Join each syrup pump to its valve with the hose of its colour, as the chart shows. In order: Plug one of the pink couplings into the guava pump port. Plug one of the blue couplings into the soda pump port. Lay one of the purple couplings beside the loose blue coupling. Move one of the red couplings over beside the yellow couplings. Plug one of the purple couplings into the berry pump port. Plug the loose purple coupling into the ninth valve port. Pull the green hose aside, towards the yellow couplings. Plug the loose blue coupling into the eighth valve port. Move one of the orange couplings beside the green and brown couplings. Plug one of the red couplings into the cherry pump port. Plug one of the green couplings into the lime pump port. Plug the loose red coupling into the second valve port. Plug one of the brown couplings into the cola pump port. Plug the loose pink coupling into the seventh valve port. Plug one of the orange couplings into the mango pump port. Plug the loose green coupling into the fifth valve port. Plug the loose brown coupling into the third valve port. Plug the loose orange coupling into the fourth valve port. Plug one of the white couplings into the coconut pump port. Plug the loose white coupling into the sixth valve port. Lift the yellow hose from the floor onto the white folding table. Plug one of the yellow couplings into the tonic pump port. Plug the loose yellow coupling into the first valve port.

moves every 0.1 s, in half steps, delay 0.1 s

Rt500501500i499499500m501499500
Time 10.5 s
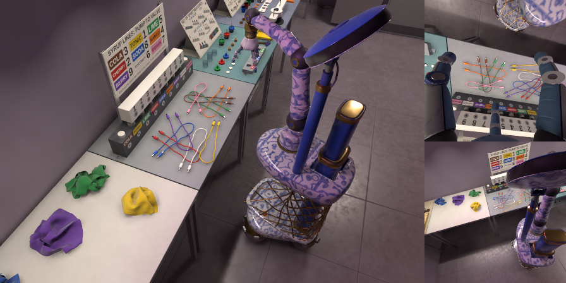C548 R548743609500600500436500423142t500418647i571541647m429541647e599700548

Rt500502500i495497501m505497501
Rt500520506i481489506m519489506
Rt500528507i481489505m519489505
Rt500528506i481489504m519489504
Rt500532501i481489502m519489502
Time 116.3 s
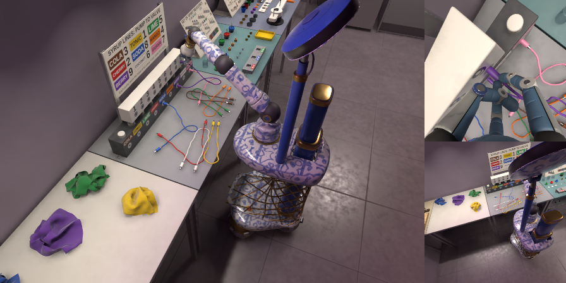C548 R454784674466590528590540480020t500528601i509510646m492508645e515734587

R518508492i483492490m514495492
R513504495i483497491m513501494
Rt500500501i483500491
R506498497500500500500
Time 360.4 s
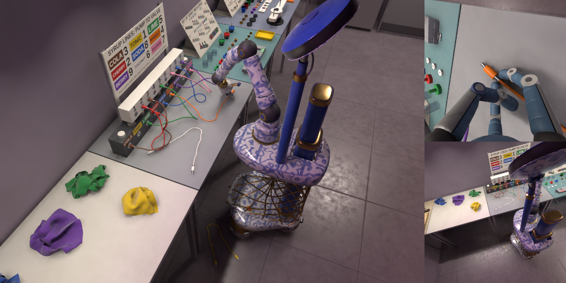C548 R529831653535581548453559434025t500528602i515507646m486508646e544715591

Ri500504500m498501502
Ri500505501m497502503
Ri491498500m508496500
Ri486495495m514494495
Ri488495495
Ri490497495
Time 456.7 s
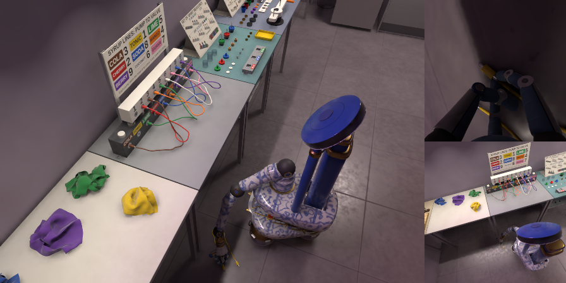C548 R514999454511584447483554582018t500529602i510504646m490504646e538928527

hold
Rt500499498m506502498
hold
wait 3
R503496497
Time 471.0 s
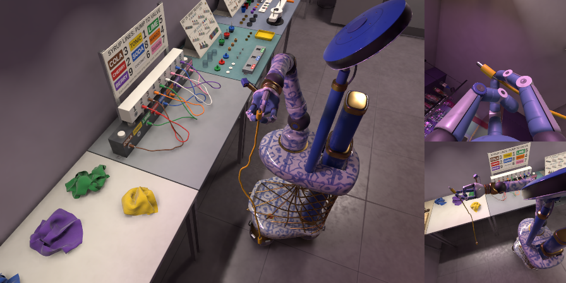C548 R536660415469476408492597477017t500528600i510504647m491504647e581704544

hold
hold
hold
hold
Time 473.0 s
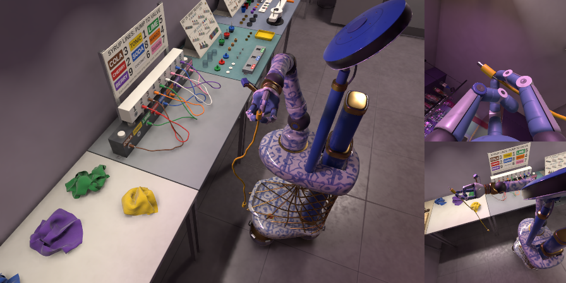C548 R536660415469476408492597477017t500528600i510504647m491504647e581704544

hold
hold
hold
hold
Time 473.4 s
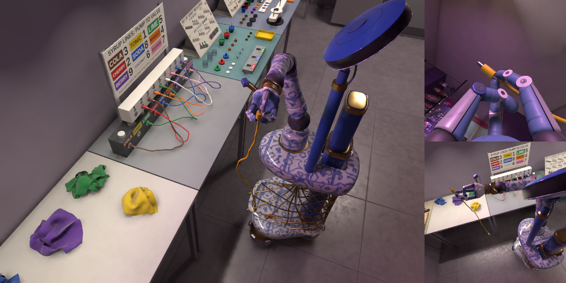C548 R536660415469476408492597477017t500528600i510504647m491504647e581704544

hold
hold
hold
hold
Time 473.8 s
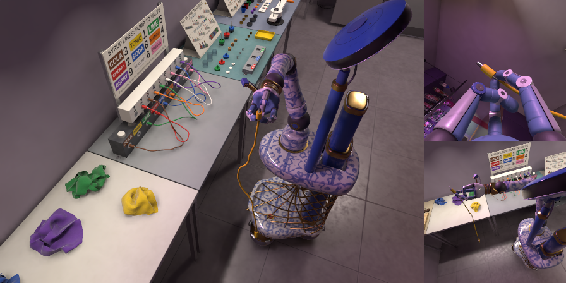C548 R536660415469476408492597477017t500528600i510504647m491504647e581704544

hold
hold
hold
hold
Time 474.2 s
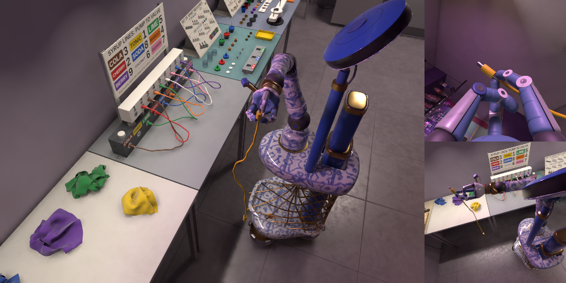C548 R536660415469476408492597477017t500528600i510504647m491504647e581704544

hold
hold
hold
hold
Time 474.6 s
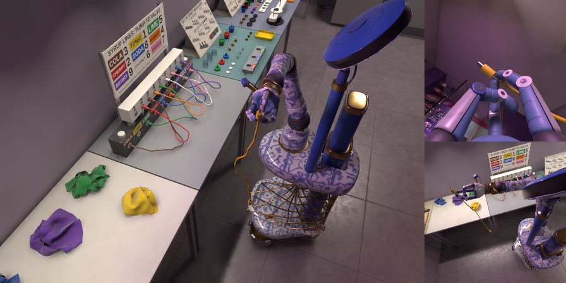C548 R536660415469476408492597477017t500528600i510504647m491504647e581704544

hold
hold
hold
hold
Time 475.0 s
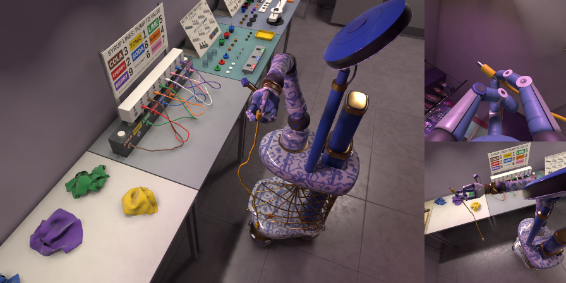C548 R536660415469476408492597477017t500528600i510504647m491504647e581704544

hold
hold
hold
hold
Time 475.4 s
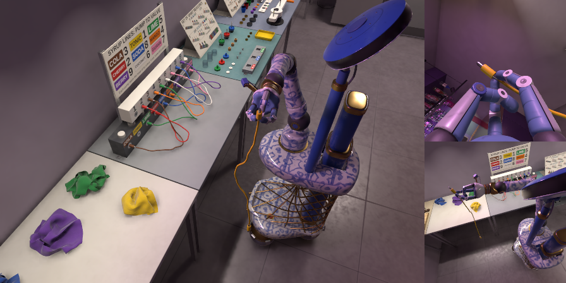C548 R536660415469476408492597477017t500528600i510504647m491504647e581704544

hold
hold
hold
hold
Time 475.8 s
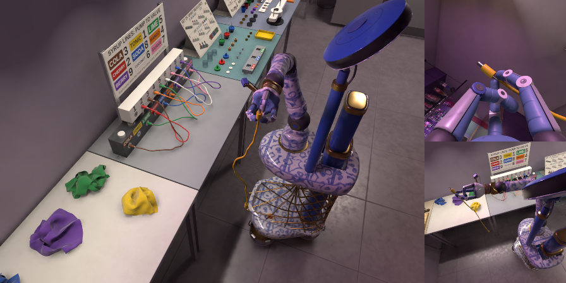C548 R536660415469476408492597477017t500528600i510504647m491504647e581704544

hold
hold
hold
hold
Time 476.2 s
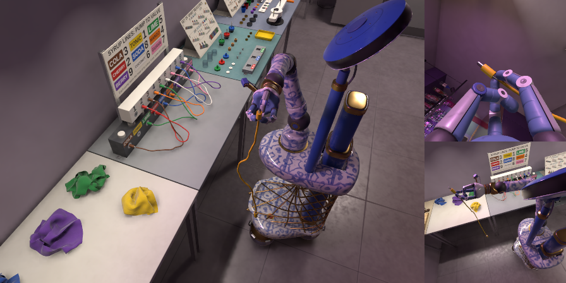C548 R536660415469476408492597477017t500528600i510504647m491504647e581704544

hold
hold
hold
hold
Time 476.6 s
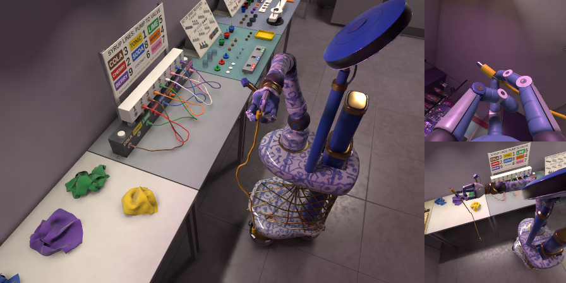C548 R536660415469476408492597477017t500528600i510504647m491504647e581704544

hold
hold
hold
hold
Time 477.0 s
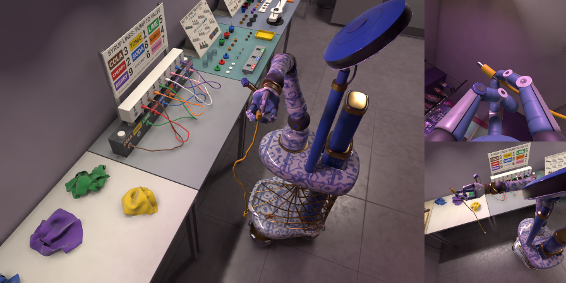C548 R536660415469476408492597477017t500528600i510504647m491504647e581704544

hold
hold
hold
hold
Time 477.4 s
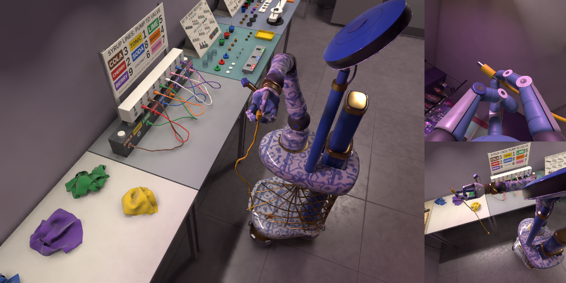C548 R536660415469476408492597477017t500528600i510504647m491504647e581704544

hold
hold
hold
hold
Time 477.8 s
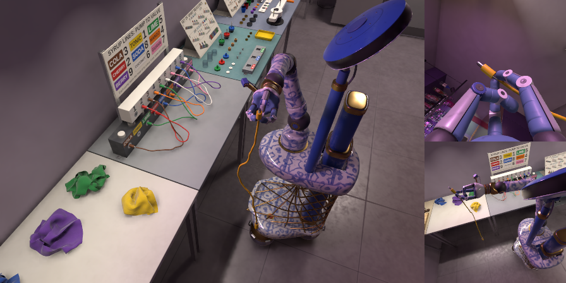C548 R536660415469476408492597477017t500528600i510504647m491504647e581704544

hold
hold
hold
hold
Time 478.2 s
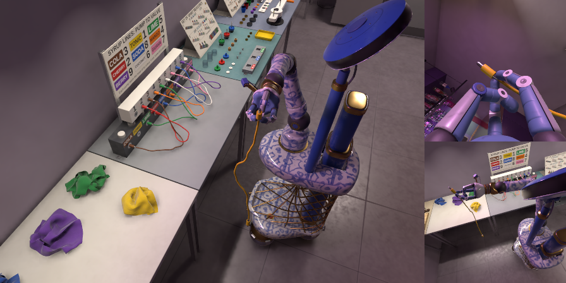C548 R536660415469476408492597477017t500528600i510504647m491504647e581704544

hold
hold
hold
hold
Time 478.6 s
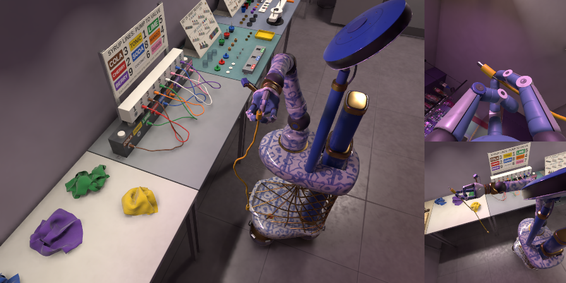C548 R536660415469476408492597477017t500528600i510504647m491504647e581704544

hold
hold
hold
hold
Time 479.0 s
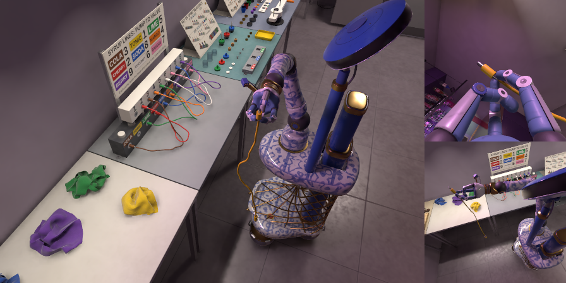C548 R536660415469476408492597477017t500528600i510504647m491504647e581704544

hold
hold
hold
hold
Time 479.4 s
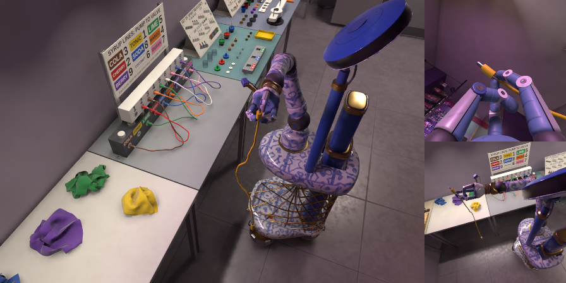C548 R536660415469476408492597477017t500528600i510504647m491504647e581704544

hold
hold
hold
hold
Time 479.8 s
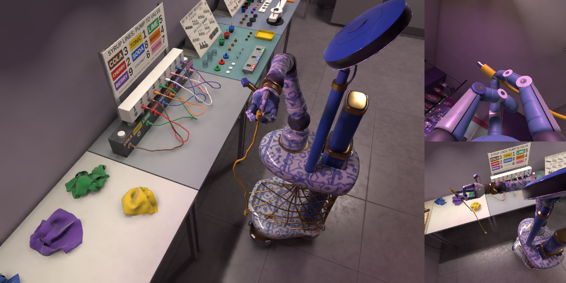C548 R536660415469476408492597477017t500528600i510504647m491504647e581704544

hold
hold
hold
hold
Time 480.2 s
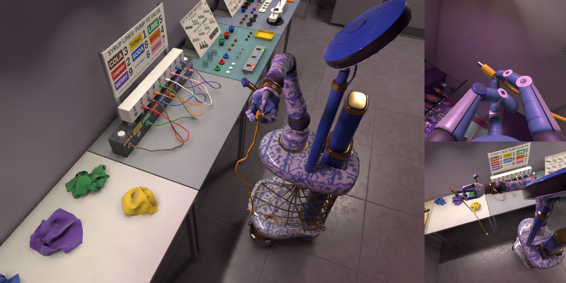C548 R536660415469476408492597477017t500528600i510504647m491504647e581704544

hold
hold
hold
hold
